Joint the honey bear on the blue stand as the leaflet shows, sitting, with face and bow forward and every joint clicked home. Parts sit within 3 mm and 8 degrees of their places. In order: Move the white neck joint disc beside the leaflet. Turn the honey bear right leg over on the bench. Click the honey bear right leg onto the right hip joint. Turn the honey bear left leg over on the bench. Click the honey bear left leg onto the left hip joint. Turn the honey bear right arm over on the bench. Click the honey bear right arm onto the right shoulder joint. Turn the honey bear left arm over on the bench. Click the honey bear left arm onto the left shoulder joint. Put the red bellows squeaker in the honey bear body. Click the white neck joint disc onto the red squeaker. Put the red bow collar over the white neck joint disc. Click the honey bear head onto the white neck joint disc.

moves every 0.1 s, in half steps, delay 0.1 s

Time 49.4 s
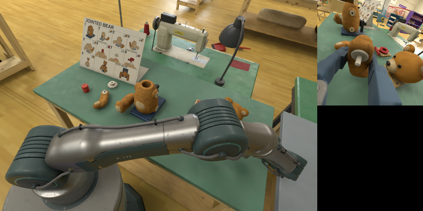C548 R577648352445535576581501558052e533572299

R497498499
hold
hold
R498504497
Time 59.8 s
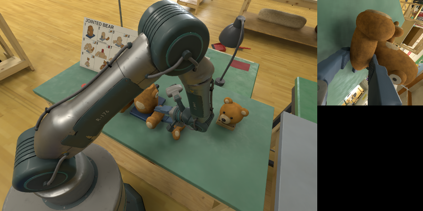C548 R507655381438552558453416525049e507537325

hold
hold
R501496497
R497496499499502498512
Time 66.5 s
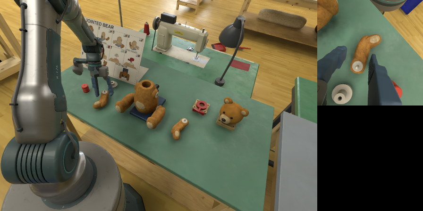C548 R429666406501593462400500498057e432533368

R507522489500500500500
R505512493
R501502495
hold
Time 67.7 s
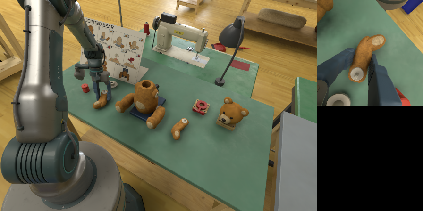C548 R430670404501593462400500498040e433535370

hold
R501490497
R503482498
R510466501500498504500
R521452509501496513500
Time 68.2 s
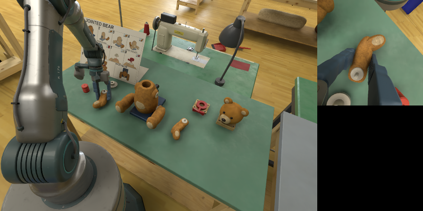C548 R431669404501593462400500498040e433534370

R542440520500492528500
R562438531500490539500
R584444542505486553500
R596452551514482564500
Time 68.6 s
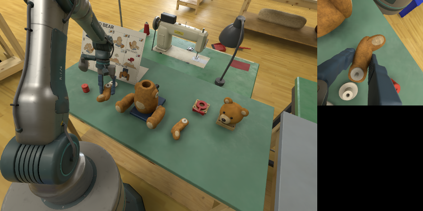C548 R438659408488592462402484493040e441531366

R603462554526480568500
R604468556536480567500
R602474557547482561500
R599478556555486556500
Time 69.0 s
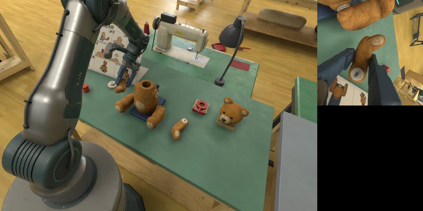C548 R457651419452583472420445475040e463537367

R595484556563488549500
R592488555569490543500
R589492555574494536500
R587496551579498528500
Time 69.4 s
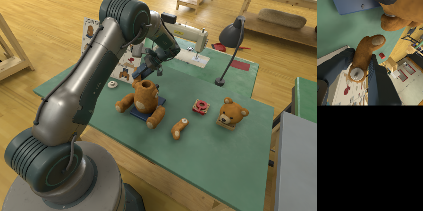C548 R477647431426568497446439443040e483548367

R585500550581502520500
R582504550581504513500
R573508546573504506500
R560508537562506503500
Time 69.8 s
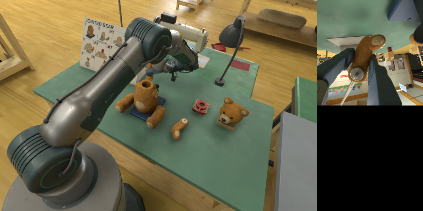C548 R494647441417547528454470416040e497561364

R539506524542506501500
R520504511523504500500
R506500506512502500500
R501500502506502499500
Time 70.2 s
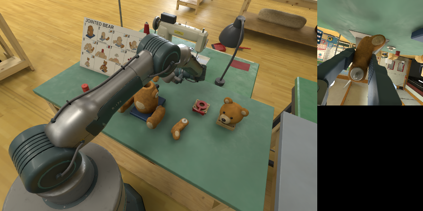C548 R504648447417534544452497412040e504570363

R501498502504502500500
R500498500
hold
hold
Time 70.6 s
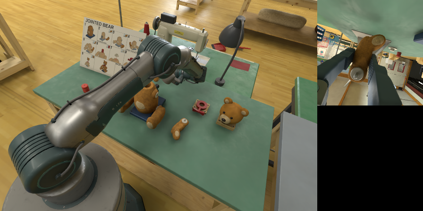C548 R505649448417533546451500413040e504571363

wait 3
R496496498
R495496499
hold
hold
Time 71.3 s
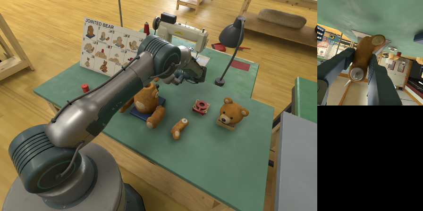C548 R504649448417533546451500413040e504571363

hold
R500504496
R503512494
R508524491
R515532489
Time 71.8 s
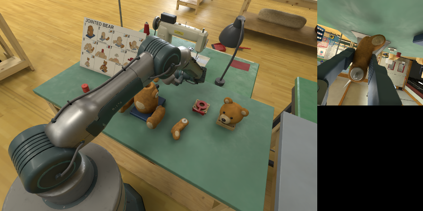C548 R505650447417533546452500413040e505572363

R518534487
R520524486
R524514482500500496500
R534510478497500490500
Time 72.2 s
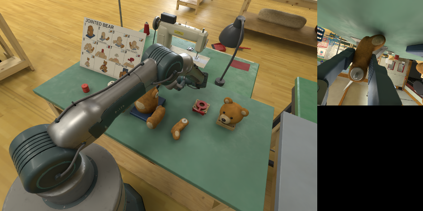C548 R508656445417532546452500412040e507578362

R542514473488500479500
R546518471481500467500
R543524471473500453500
R541528472468500445500
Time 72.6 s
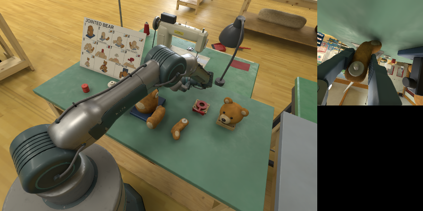C548 R517659441422544543452500413041e509576360

R538532474466500441500
R535536480469500442500
R524528489478500457500
R512514493487500473510
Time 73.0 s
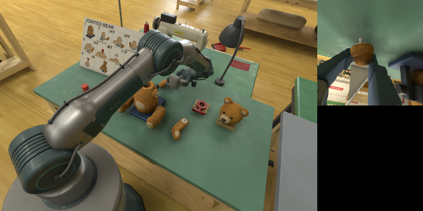C548 R525665436444577531451499413039e504564360

R504504495494500485509
hold
hold
R496496498499500498500
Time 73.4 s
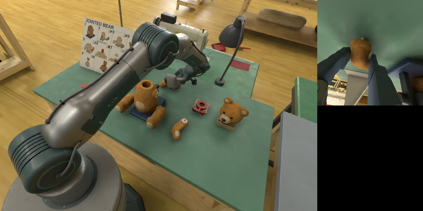C548 R527668435454585526452500413048e501561361

R500496496497500490500
R506496494490502478500
R515496494480504458500
R522494494475504445500
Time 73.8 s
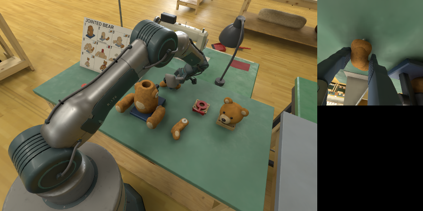C548 R527668435459588523451501413048e499558361

R519494496480504449500
R515494498485502462500
R508496498
R502494499496500493500
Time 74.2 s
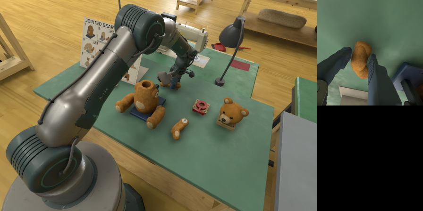C548 R531667434490599512450505414048e490551363

R499496498499500498500
hold
hold
R500498500497500490500
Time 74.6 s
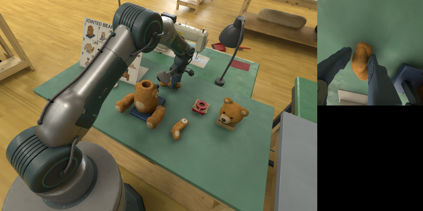C548 R532667434493599510450505414048e489550364

R504498500494500482500
R504496500492500479500
R504496500493500481500
R502496499495498487500
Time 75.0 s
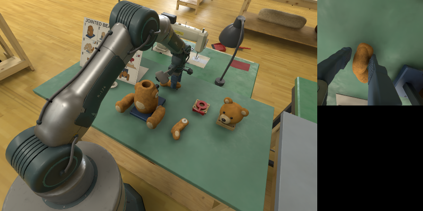C548 R533667435502600507450507413048e486549365

hold
R501498497499500498500
R499498498500500500460
R497498499500500500460
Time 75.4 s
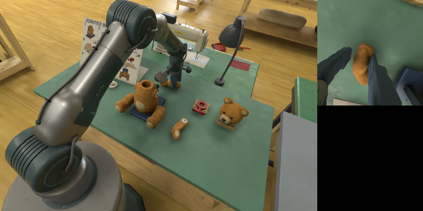C548 R533667435507600505451508413048e485549366

R497496499500500500460
R498496497500500500460
R498496497500500500490
R499496498500500500490
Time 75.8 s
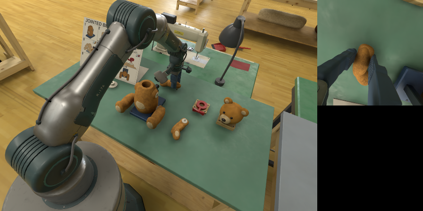C548 R533667435507600504451507413036e485549366

R497496499500500500490
R497498499
hold
hold
hold
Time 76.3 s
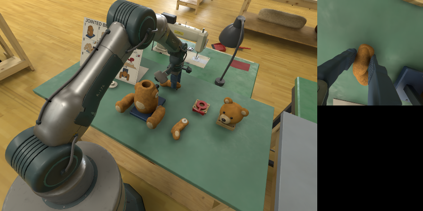C548 R533667435507600504451507413036e485549366

hold
R498488497
R496480498
R484462496500498500500
R465448495497496499500
R436436493497492499500
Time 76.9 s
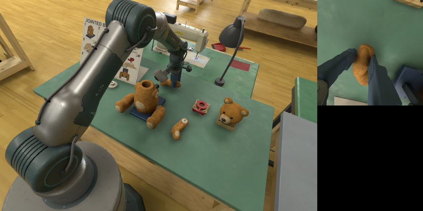C548 R533664435507600504452507413036e484547365

R410438488494488501500
R387444480492482502500
R374454474488478503500
R367466461483476503500
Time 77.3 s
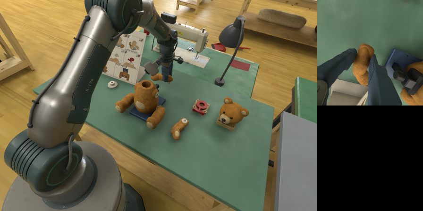C548 R517653432507600502459504409036e473536361

R367476450476472502500
R373482437469468499500
R379486427462464494500
R390486418455462487500
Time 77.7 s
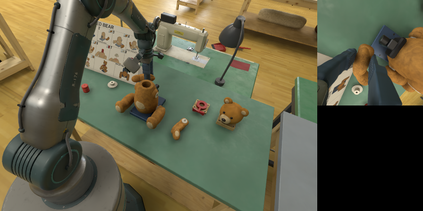C548 R491647423508599489477491403036e460527358

R404484414450458481500
R426478416445454472500
R444472424443454466500
R462466441443454457500
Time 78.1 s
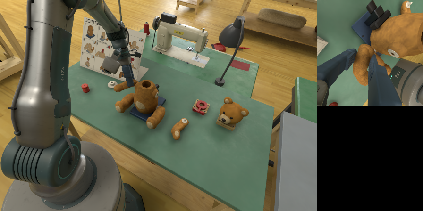C548 R472644407527589463502461408036e445524359

R475460461443454450500
R486458480451458447500
R493462492460464451500
R499472498474476467500
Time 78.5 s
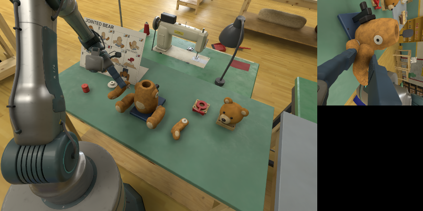C548 R467637399565558450510429430036e430530366

R500484500485486481500
R502490499492492491500
R502494499494494494500
hold
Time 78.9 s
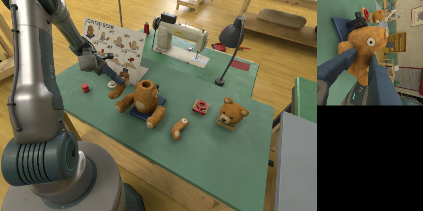C548 R466633399579540453505419441036e424534369

R502496499499500498500
hold
R502498496
hold
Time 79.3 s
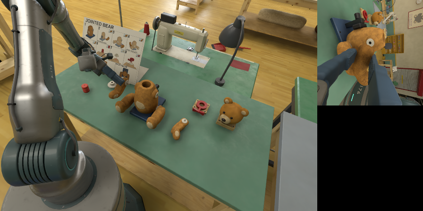C548 R466633399580537453504418442036e424535369

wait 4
R503498498
R505498497
hold
hold
hold
